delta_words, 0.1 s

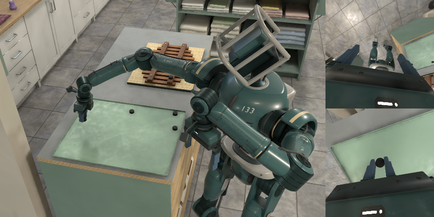R -406 1194 1408, -18 98 6, 30 0 96, 25. L 106 850 819, 0 100 0, -60 0 80, 110. Base. Camera 1297, -1 63 78, 100 1 0

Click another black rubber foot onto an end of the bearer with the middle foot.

R right 0 close 25 L right 0 B494495496
